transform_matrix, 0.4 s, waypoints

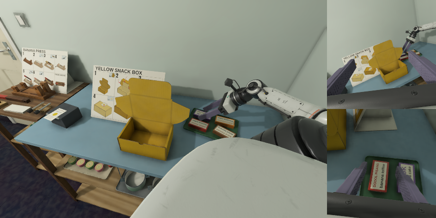R 285 -660 102, 68 7 -73, 10 -100 0, 70. L 433 87 408, 5 -100 -7, -99 -4 -15, 128. Base. Head -55 38. Camera 120 -71 572, 46 -65 -61, -82 -58 0
right matrix: 0.727 0.099 0.680 0.285 0.072 -0.995 0.068 -0.660 0.683 -0.001 -0.730 0.102; gripper: 0.070
left matrix: -0.146 -0.988 0.052 0.433 -0.077 -0.042 -0.996 0.087 0.986 -0.149 -0.070 0.408; gripper: 0.128
base: 0.000 0.000 0.000
head: -0.955 0.655

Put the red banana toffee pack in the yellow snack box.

right matrix: 0.727 0.099 0.680 0.305 0.071 -0.995 0.068 -0.657 0.683 -0.001 -0.730 0.032
left matrix: -0.146 -0.988 0.055 0.433 -0.077 -0.045 -0.996 0.087 0.986 -0.149 -0.070 0.408
